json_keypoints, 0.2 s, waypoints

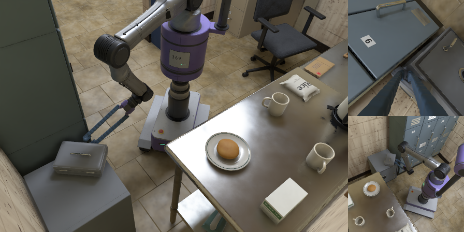R 663 -389 47, 71 -57 -42, 25 75 -61, 16. Camera 1485 209 1333, -66 -10 -75, -21 98 5
{"arm": {"points": [578.4, -319.9, 96.8, 658.5, -402.3, 57.9, 667.6, -375.4, 36.1]}}

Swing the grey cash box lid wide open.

{"arm": {"points": [583.3, -321.1, 120.6, 663.3, -403.3, 81.2, 672.4, -376.2, 59.4]}}
